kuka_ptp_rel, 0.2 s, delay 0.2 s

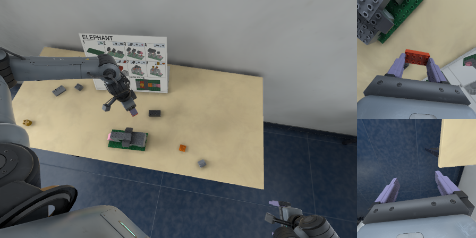R joints -15 5 7 122 20 -109 32, 329 -330 137, 0 0 -100, 84 54 0, 94. L joints 49 75 -82 104 -61 -17 94, 348 435 103, 1 0 -100, 34 94 0, 57. Torso joints 516. Base. Camera 205 34 863, 29 22 -93, 60 -80 0

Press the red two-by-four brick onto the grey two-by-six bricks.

R: PTP_REL {A1 -0.05, A2 -0.01, A3 0.01, A4 0.03, A5 0.00, A6 0.01, A7 -0.01}
L: PTP_REL {A1 -1.07, A2 0.54, A3 -0.74, A4 7.85, A5 -0.81, A6 -4.35, A7 -4.13}
L: GRIP(46.8)
